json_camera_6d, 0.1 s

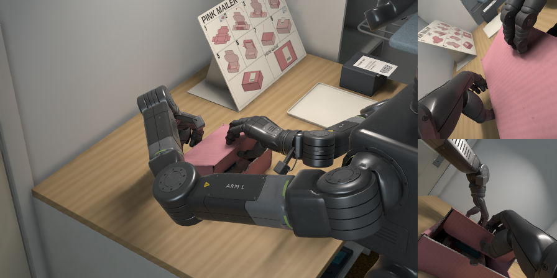R 67 20 1529, -52 38 77, -61 -80 -1, 24, tips 16 30 123, 21 68 124, 4 69 124, -13 69 122, -27 71 109. L -52 30 1617, 0 80 59, -51 51 -69, 52, tips 14 -14 124, 21 -80 125, 4 -81 125, -12 -81 122, -27 -83 109. Base. Camera 1044, 0 -81 -59
{"right": {"position": [0.067, 0.020, 1.529], "rotation": [-0.605, 0.469, -0.643, -0.606, -0.795, -0.010], "gripper": 0.024, "thumb": [0.016, 0.030, 0.123], "index": [0.021, 0.068, 0.124], "middle": [0.004, 0.069, 0.124], "ring": [-0.013, 0.069, 0.122], "little": [-0.027, 0.071, 0.109]}, "left": {"position": [-0.052, 0.030, 1.617], "rotation": [0.858, 0.307, -0.411, -0.513, 0.509, -0.692], "gripper": 0.052, "thumb": [0.014, -0.014, 0.124], "index": [0.021, -0.080, 0.125], "middle": [0.004, -0.081, 0.125], "ring": [-0.012, -0.081, 0.122], "little": [-0.027, -0.083, 0.109]}, "base": [0.000, 0.000, 0.000]}

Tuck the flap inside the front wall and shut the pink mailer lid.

{"right": {"position": [0.072, 0.036, 1.537], "rotation": [-0.605, 0.472, -0.641, -0.639, -0.768, 0.037], "gripper": 0.020, "thumb": [0.016, 0.033, 0.123], "index": [0.022, 0.068, 0.124], "middle": [0.004, 0.070, 0.124], "ring": [-0.013, 0.072, 0.122], "little": [-0.027, 0.074, 0.109]}, "left": {"position": [-0.052, 0.030, 1.617], "rotation": [0.859, 0.306, -0.411, -0.512, 0.509, -0.692], "gripper": 0.052, "thumb": [0.016, -0.013, 0.124], "index": [0.021, -0.080, 0.125], "middle": [0.004, -0.080, 0.125], "ring": [-0.012, -0.081, 0.122], "little": [-0.027, -0.083, 0.109]}, "base": [0.000, 0.000, 0.000]}
